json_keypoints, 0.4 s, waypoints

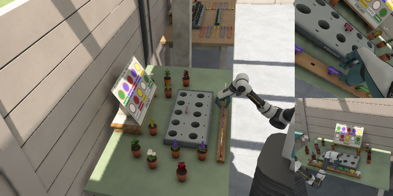R 482 -288 47, -6 -1 -100, 94 34 -6, 15, tips 15 31 124, 24 62 126, 7 62 125, -10 40 66, -22 39 59. Base. Camera 49 994 1161, 50 -61 -61, -81 -57 -9
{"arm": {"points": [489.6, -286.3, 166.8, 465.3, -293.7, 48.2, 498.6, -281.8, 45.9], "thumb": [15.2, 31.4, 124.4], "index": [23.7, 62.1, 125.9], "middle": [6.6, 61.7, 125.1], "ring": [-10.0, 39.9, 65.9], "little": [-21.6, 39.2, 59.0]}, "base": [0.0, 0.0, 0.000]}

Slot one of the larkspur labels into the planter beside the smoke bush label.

{"arm": {"points": [489.0, -287.3, 155.4, 472.3, -291.8, 36.3, 491.1, -285.1, 35.1], "thumb": [15.2, 40.1, 124.5], "index": [23.8, 52.0, 125.0], "middle": [6.0, 52.8, 125.1], "ring": [-10.0, 39.8, 65.9], "little": [-21.3, 39.2, 58.7]}, "base": [0.0, 0.1, 0.000]}
